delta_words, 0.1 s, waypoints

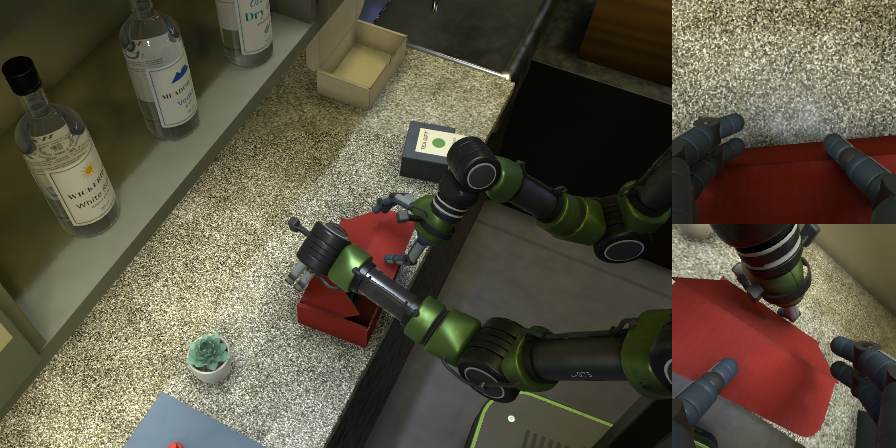R 95 1068 737, -63 73 26, -14 -44 89, 78, tips 0 -48 146, 12 47 147, -12 47 147. L -60 1206 746, -34 93 15, 54 6 84, 67, tips 0 43 145, 12 -41 146, -12 -41 147. Base. Camera 1287, 0 82 58, 100 0 0

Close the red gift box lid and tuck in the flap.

R right 3 down 16 away 2 open 1t500500500i500501500m500500500 L right 0t500500500i500500500m500500500 B501500500
